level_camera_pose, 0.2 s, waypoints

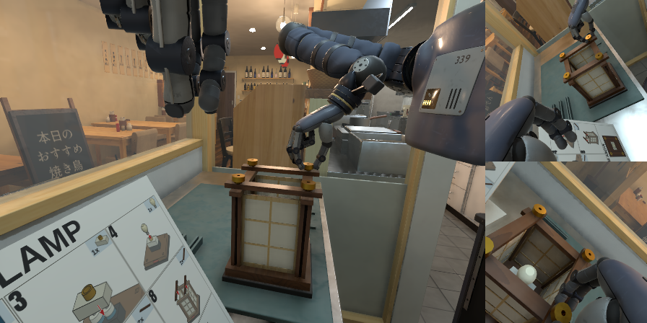R 153 141 556, 0 100 0, -99 0 12, 17, tips 16 31 124, 24 63 125, 6 63 125, -10 43 56, -22 42 51. L -31 -4 152, 0 100 0, -5 0 -100, 20, tips 15 -29 124, 24 -65 125, 6 -64 125, -10 -40 66, -21 -39 60. Base. Camera 380, 1 24 97, 100 -2 0
R538535389500600500401500512017t500500500i500500500m500500500r500500500l500500500 L492499288500600500495500400020t500500500i500500500m500500500r500500500l500500500 B500500500

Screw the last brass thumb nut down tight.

R538535389500600500401500512002t501508498i499496499m500497499 Lr500500499l501500499
